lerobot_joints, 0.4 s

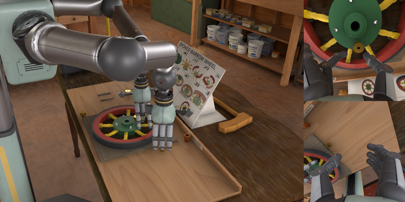R joints 112 69 -127 122 -72 -2 -100, 407 -364 928, 1 0 -100, -49 -87 0, 64, tips 0 -42 145, 23 40 146, 0 40 146, -23 40 147. L joints 87 -2 -112 87 -69 -2 74, 445 -64 840, 0 1 -100, 26 96 1, 40, tips 0 32 146, 23 -102 129, 0 -26 146, -23 -100 131. Torso joints 773. Base. Camera 20 -1168 1587, 34 80 -49, 92 -40 0
{"right_j1.pos": 112.2, "right_j2.pos": 69.1, "right_j3.pos": -126.8, "right_j4.pos": 122.3, "right_j5.pos": -72.2, "right_j6.pos": -2.2, "right_j7.pos": -100.3, "right_grip.pos": 51, "right_thumb_x.pos": 0.0, "right_thumb_y.pos": -42.2, "right_thumb_z.pos": 144.8, "right_index_x.pos": 23.0, "right_index_y.pos": 39.5, "right_index_z.pos": 146.4, "right_middle_x.pos": 0.0, "right_middle_y.pos": 39.7, "right_middle_z.pos": 146.2, "right_ring_x.pos": -23.0, "right_ring_y.pos": 39.9, "right_ring_z.pos": 147.0, "left_j1.pos": 86.7, "left_j2.pos": -1.8, "left_j3.pos": -111.6, "left_j4.pos": 87.1, "left_j5.pos": -68.8, "left_j6.pos": -2.4, "left_j7.pos": 73.9, "left_grip.pos": 32, "left_thumb_x.pos": 0.0, "left_thumb_y.pos": 31.9, "left_thumb_z.pos": 145.8, "left_index_x.pos": 23.0, "left_index_y.pos": -102.3, "left_index_z.pos": 129.2, "left_middle_x.pos": 0.0, "left_middle_y.pos": -25.7, "left_middle_z.pos": 146.4, "left_ring_x.pos": -23.0, "left_ring_y.pos": -100.4, "left_ring_z.pos": 131.2, "t1.pos": 773.4, "forward.pos": 0.0, "left.pos": 0.0, "turn_left.pos": 0.0}

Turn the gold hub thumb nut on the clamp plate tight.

{"right_j1.pos": 112.5, "right_j2.pos": 69.7, "right_j3.pos": -126.8, "right_j4.pos": 123.0, "right_j5.pos": -72.5, "right_j6.pos": -2.3, "right_j7.pos": -100.2, "right_grip.pos": 51, "right_thumb_x.pos": 0.0, "right_thumb_y.pos": -42.8, "right_thumb_z.pos": 144.7, "right_index_x.pos": 23.0, "right_index_y.pos": 39.2, "right_index_z.pos": 146.4, "right_middle_x.pos": 0.0, "right_middle_y.pos": 39.3, "right_middle_z.pos": 146.1, "right_ring_x.pos": -23.0, "right_ring_y.pos": 39.8, "right_ring_z.pos": 147.1, "left_j1.pos": 86.4, "left_j2.pos": 2.0, "left_j3.pos": -111.4, "left_j4.pos": 98.5, "left_j5.pos": -69.5, "left_j6.pos": -7.1, "left_j7.pos": 80.4, "left_grip.pos": 27, "left_thumb_x.pos": 0.0, "left_thumb_y.pos": 26.7, "left_thumb_z.pos": 144.6, "left_index_x.pos": 23.0, "left_index_y.pos": -101.7, "left_index_z.pos": 129.6, "left_middle_x.pos": 0.0, "left_middle_y.pos": -25.4, "left_middle_z.pos": 146.1, "left_ring_x.pos": -23.0, "left_ring_y.pos": -103.2, "left_ring_z.pos": 128.5, "t1.pos": 772.2, "forward.pos": 1.2, "left.pos": -0.6, "turn_left.pos": -0.1}
